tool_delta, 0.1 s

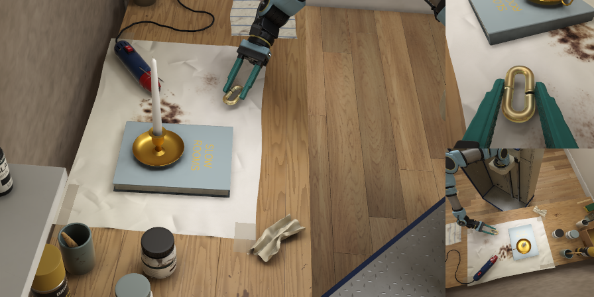R 64 1101 1306, -42 55 -72, -86 1 51, 39. Camera 1136, 2 71 70, 100 -3 0

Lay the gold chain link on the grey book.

R544492503500500500492
